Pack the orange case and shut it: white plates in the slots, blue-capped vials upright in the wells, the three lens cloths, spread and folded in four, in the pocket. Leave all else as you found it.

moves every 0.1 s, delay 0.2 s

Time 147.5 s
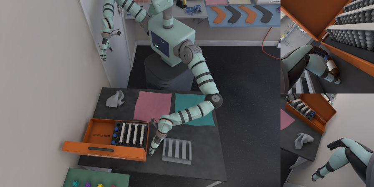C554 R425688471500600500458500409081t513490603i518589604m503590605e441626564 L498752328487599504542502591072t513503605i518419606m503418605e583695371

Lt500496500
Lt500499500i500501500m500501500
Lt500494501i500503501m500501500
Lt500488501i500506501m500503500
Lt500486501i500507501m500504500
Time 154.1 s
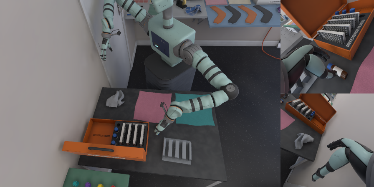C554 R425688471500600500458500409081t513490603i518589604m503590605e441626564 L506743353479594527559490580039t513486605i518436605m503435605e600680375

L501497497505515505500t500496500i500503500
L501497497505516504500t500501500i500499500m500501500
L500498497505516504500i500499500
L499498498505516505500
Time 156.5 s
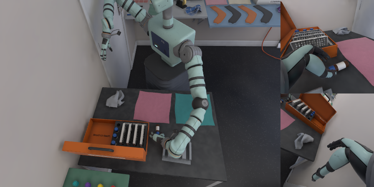C554 R425688471500600500458500409081t513490603i518589604m503590605e441626564 L506747347505574567599504489036t513485605i518436605m503436605e568705372

L501503503
L501503503499500499500
L501503503
L500503504
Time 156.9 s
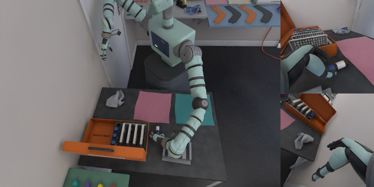C554 R425688471500600500458500409081t513490603i518589604m503590605e441626564 L506749348505574567599503489036t513485605i518436605m503436605e568706372

L500503504
L501503503500499499500
L501504503
L501503503
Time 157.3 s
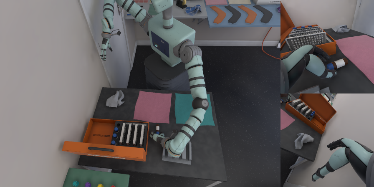C554 R425688471500600500458500409081t513490603i518589604m503590605e441626564 L506750349506575566599502489036t513485605i518436605m503436605e568706373

L501502502
L500501502
hold
hold
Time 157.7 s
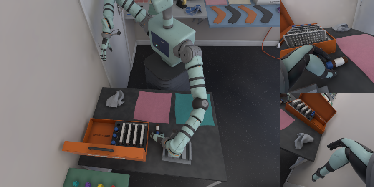C554 R425688471500600500458500409081t513490603i518589604m503590605e441626564 L506753350505574567599502490036t513485605i518436605m503436605e569708373

L501498501t500498500i500502500m500502500
Lt500492500i500507500m500507500
Lt500496500i500504500m500503500
Lt500493499i500504499m500502499
Lt500498500i500503500m500503500
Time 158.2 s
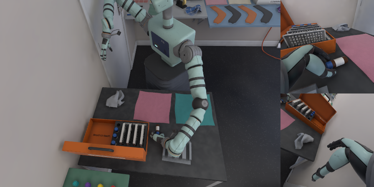C554 R425688471500600500458500409081t513490603i518589604m503590605e441626564 L506753350506574567599502490029t513481605i518440605m503440605e569708373

Lt500496500i500504500m500505500
Lt500497500
Lt500499500i500501500m500501500
Lt500493498i500504499m500502499
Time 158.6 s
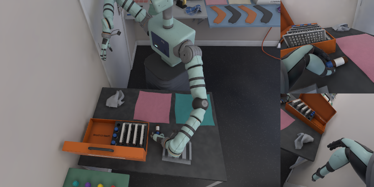C554 R425688471500600500458500409081t513490603i518589604m503590605e441626564 L506753350506574566599502490020t513477605i518445605m503444605e569708373

Lt501487497i500508498m500504499
Lt501485495i499510497m500505498
hold
Lt501486495i499510497m500506498
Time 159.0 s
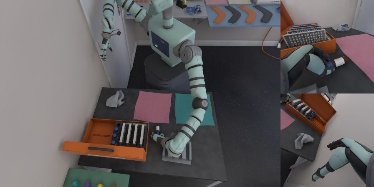C554 R425688471500600500458500409081t513490603i518589604m503590605e441626564 L506753350506574566599502490017t513474604i518446605m503445605e569708373

hold
Lt501486496
hold
hold
L501491501
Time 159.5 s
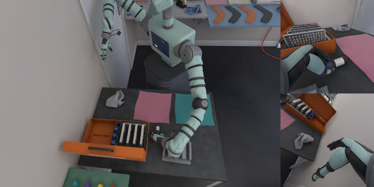C554 R425688471500600500458500409081t513490603i518589604m503590605e441626564 L506752350506574567599502490016t513474604i517447605m503445605e569708373

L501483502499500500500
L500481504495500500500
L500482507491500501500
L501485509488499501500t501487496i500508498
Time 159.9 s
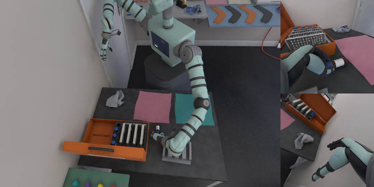C554 R425688471500600500458500409081t513490603i518589604m503590605e441626564 L506748350506577564599501490016t513474604i517447605m503445605e572706373

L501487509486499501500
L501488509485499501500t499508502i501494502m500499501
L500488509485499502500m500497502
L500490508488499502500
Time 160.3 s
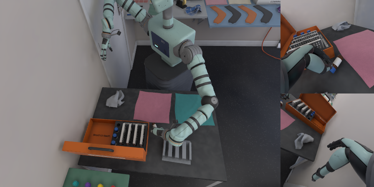C554 R425688471500600500458500409081t513490603i518589604m503590605e441626564 L506743352504587549600500491000t513463601i517454603m503450603e581704374

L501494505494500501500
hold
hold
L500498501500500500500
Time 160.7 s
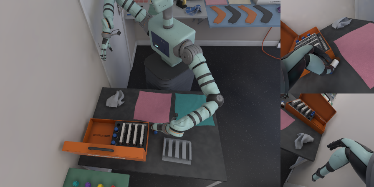C554 R425688471500600500458500409081t513490603i518589604m503590605e441626564 L506740354502593536600501491014t512474604i518447605m503447605e588702375

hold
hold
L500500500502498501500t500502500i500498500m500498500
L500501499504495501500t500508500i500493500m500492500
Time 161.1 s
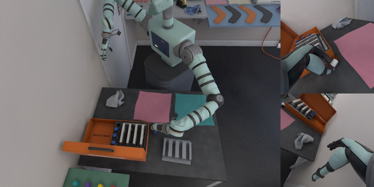C554 R425688471500600500458500409081t513490603i518589604m503590605e441626564 L506740354502593536600501491015t512474604i518447605m503447605e588702375

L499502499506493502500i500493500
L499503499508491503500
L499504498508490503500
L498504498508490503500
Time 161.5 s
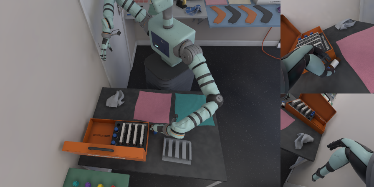C554 R425688471500600500458500409081t513490603i518589604m503590605e441626564 L506741354497590543600503500027t512480604i518441605m503440605e588703376

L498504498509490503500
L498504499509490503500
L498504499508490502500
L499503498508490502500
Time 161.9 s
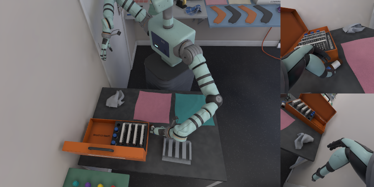C554 R425688471500600500458500409081t513490603i518589604m503590605e441626564 L504744353484582554598507518030t512482604i518440605m503439605e589707379

L499503499507491503500
L499503499506492503500
L499502500505494502500
L499500500504496501500
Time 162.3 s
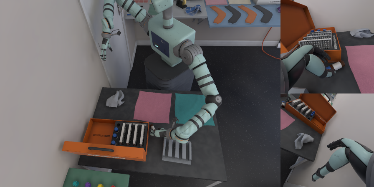C554 R425688471500600500458500409081t513490603i518589604m503590605e441626564 L503746352474575560594507532030t512482604i518440605m503439605e590710381

hold
L500499501
hold
hold
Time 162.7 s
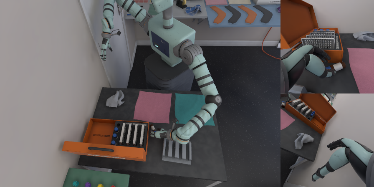C554 R425688471500600500458500409081t513490603i518589604m503590605e441626564 L503746352471573562593507536030t512482604i518440605m503439605e590711381

hold
L500499501
L500501502
L500503502
L500504502
L500504502500499500500
